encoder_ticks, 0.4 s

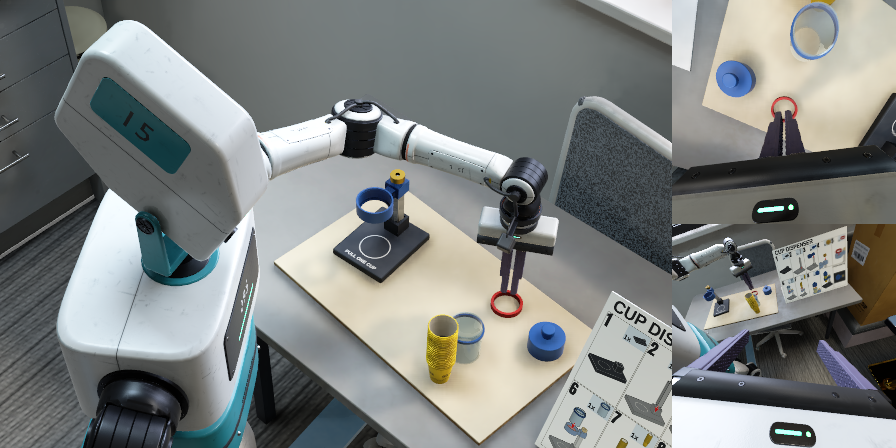R joints -15 52 76 143 -54 101 16, 254 -276 362, 49 61 -63, 57 -77 -31, 128. L joints 62 51 -63 76 -108 90 -76, 526 381 71, 0 0 -100, -99 12 0, 6. Torso joints 382. Base. Camera 427 -928 1590, -11 68 -73, 99 14 -2
1881,2642,2916,3680,1436,3202,2230,128,2753,2626,1331,2912,820,3074,1187,6,382,0,0,2048

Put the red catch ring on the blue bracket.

1881,2642,2915,3680,1436,3201,2230,128,2737,2622,1327,2904,814,3052,1182,8,382,0,0,2048
